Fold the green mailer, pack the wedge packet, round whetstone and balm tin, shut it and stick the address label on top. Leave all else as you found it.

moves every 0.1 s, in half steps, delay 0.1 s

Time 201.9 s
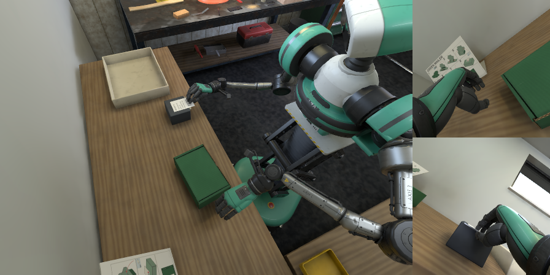C556 R485697444427547450461412474000t515538624i521552625m504552625r487550622l473550609e607682462 L521684303475596487586528543030t515476625i521430625m504431626r488431621l473428610e619627265

Ri499491496r501496498
Ri500490496m500494497
hold
hold
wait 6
R502500499
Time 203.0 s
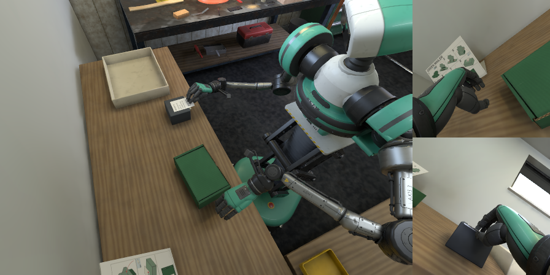C556 R485697444427546450462411474000t515539624i522551625m504552625r487549622l473549609e606682462 L521684303475596487586528543030t515476625i521430625m504431626r488431621l473428610e619627265

R502496499
R502490499e504496514
R502482499
R505472502
R512458507
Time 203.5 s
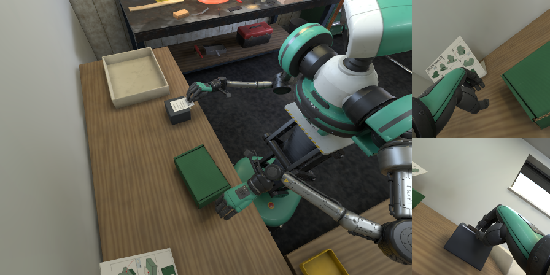C556 R484695444427547450461412474000t515539624i522551625m504550625r487548622l473549609e607681464 L520684303475596487586528543030t515476625i521430625m504431626r488431621l473428610e619628265

R519446511
R520436515
R520430515e525476534
R521430517
R519444513
